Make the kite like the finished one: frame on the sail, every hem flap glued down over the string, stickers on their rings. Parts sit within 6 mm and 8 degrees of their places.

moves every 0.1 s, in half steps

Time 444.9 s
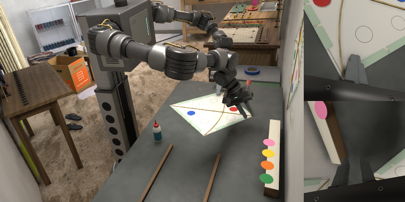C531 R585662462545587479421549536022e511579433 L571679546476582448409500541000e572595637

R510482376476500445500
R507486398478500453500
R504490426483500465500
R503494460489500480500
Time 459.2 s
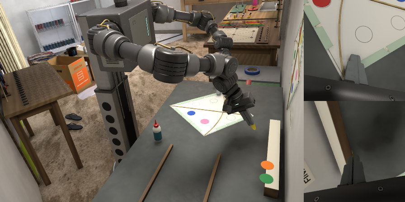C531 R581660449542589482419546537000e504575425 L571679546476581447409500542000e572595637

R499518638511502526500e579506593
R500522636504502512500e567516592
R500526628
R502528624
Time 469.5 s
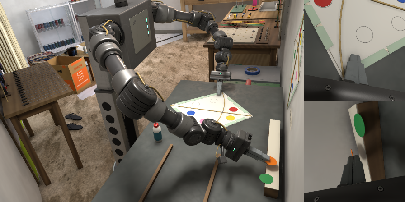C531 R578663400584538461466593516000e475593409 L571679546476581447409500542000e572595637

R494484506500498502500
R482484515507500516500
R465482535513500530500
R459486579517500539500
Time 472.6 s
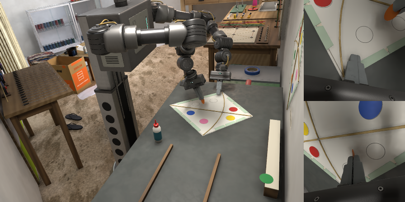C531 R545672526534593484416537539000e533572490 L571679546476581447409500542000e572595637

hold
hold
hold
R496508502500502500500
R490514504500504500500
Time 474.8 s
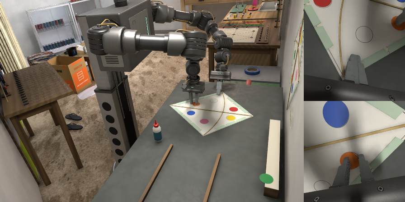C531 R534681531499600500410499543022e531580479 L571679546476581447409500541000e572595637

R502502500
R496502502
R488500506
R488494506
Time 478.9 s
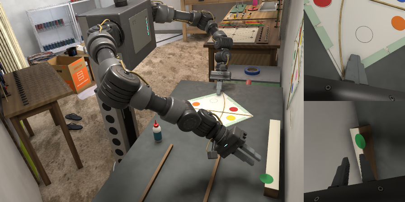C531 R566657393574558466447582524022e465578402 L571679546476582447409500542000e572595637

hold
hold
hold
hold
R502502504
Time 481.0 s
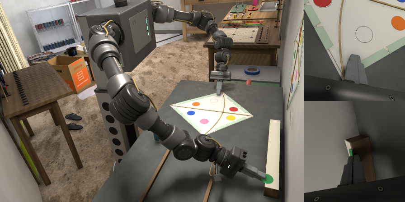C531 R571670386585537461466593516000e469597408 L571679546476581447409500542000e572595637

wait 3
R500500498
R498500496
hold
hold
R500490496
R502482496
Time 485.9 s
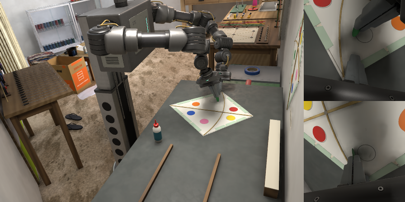C531 R565674532533593485416536540000e532579492 L571679546476581447409500542000e572596637

R478514509509500522500
R482516507513500530500
R486518504517500533500
R490520504517500533500
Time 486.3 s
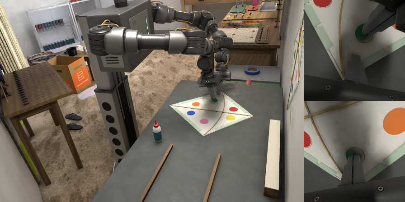C531 R561677534515599493411517542000e532581488 L571679546476581447409500542000e572596637

R494520502513500528500
R498518504511500522500
hold
R500504500
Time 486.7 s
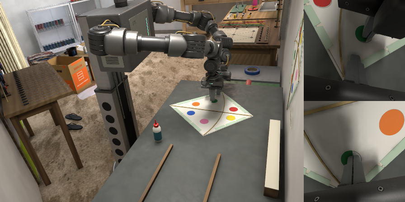C531 R560681534499600500410499543000e531584488 L571679546476581447409500542000e572596637

hold
hold
hold
R500504500500500500522
hold
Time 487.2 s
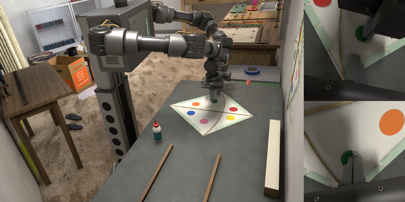C531 R560681534500600500410500543001e531584488 L571679546476581447409500542000e572596637

hold
hold
R502502498
R496502502
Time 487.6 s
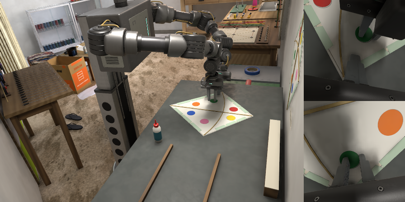C531 R560681535499600501409499542022e531585488 L571679546476581447409500542000e572596637

R488500504
R488494504
R496486502
R508482496
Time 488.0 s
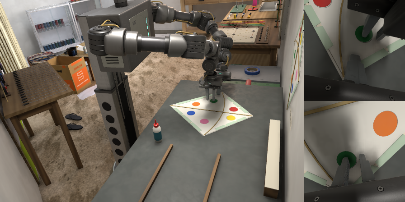C531 R558680535500600500409499542022e531584488 L571679546476581447409500542000e572596637

R516486491e504482504
R520500491
R516512493
R510520496
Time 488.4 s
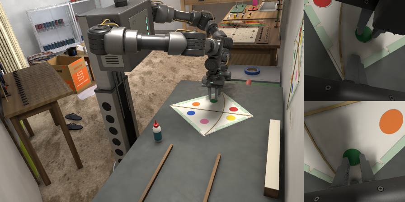C531 R561679534500600500409499543022e532582488 L571679546476581447409500542000e572595637

R504518498
R500512500
R500506500
hold
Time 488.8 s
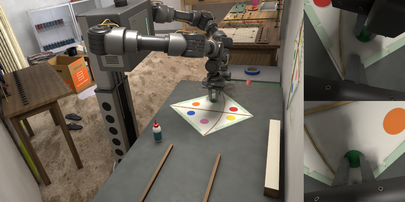C531 R562681533500600500410500543022e531584489 L571679546476581447409500542000e572595637

hold
R500482500 L498478502
R498456496500500500506 L500450504502500500518
R495432482500500498500 L509422516506500496500
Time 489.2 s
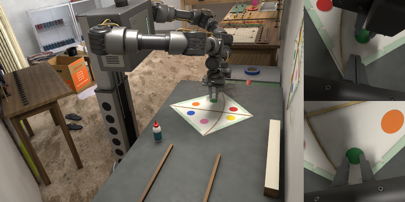C531 R561675533500600500409500543022e532581487 L571673547476582448409500541007e573593638

R487424466498500496520 L511416530510502494540
R478432441496500492500e498442430 L517424541514500494527
R471446419494500488535e491432418 L522442547516500493537
R467456405494500488500e483436409 L524454551518500493500
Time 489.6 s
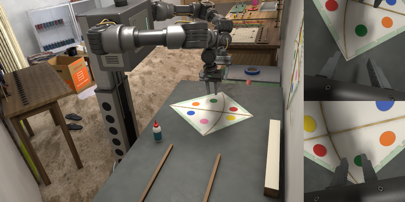C531 R558663522506600498410506542028e531569474 L575660555480587455409501541056e574581643

R465460401494500488540e477450407 L524458551518502493534e504472506
R465460401494500488530e469458407 L524458553518500493500e502452510
R465460401494498486531e465462411 L524458551516500493530e502444512
R465460401494498486500e459462413 L524458549516500493500
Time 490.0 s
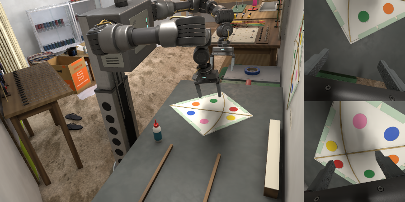C531 R550654500517598493411518541087e525560455 L580650567485593467409500541110e574571646

R465462403494500486517e455454419 L519466543514500494500
R467460401494500488500e449448424 L513478528
R467462407494500488509
R471468421494500490500 L500500502502500500500
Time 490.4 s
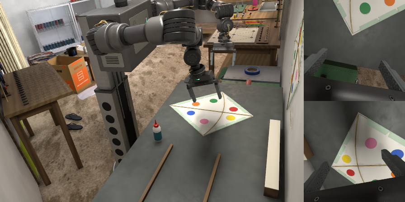C531 R543646480526596489413528540110e515551438 L582646571487595471409500541110e573566648

R478476441496500492500
R489488466
R496496488
R500500500498500500500
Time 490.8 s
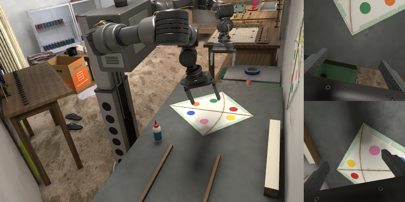C531 R540644474528595488413531540110e509549431 L582646571487595472409500541110e573566648

hold
hold
hold
hold
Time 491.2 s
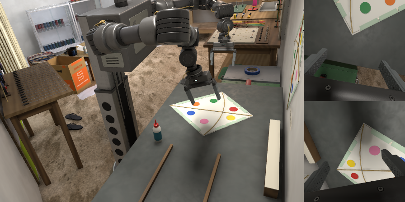C531 R540644474528595487413531539110e510548432 L582646571487595472409500541110e573566648

hold
hold
hold
hold
hold
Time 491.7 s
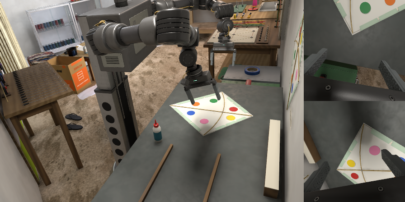C531 R540644474528595487413531539110e510548432 L582647571487595472409500541110e573566648

hold
hold
hold
hold
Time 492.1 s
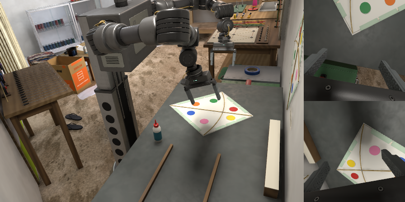C531 R540644474528595487413531539110e510548432 L582647571487595472409500541110e573566648

done
